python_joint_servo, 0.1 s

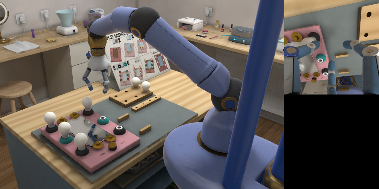R joints -29 51 -40 73 33 69 117, 597 60 144, 0 0 -100, -64 -77 0, 58, tips 0 -37 147, 32 18 146, -32 19 146. Torso joints 571. Base. Camera -315 753 696, 61 -64 -46, -72 -69 1
arm.servo_j([-0.498, 0.887, -0.705, 1.272, 0.572, 1.206, 2.034])
arm.gripper.move(0.058)
arm.move_thumb(0.000, -0.037, 0.147)
arm.move_index(0.032, 0.018, 0.146)
arm.move_middle(-0.032, 0.019, 0.146)
torso.move(0.571)
base.move(0.000, 0.000, 0.000)

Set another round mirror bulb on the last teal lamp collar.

arm.servo_j([-0.399, 0.846, -0.610, 1.293, 0.482, 1.178, 1.567])
arm.move_index(0.032, 0.018, 0.147)
arm.move_middle(-0.032, 0.020, 0.146)
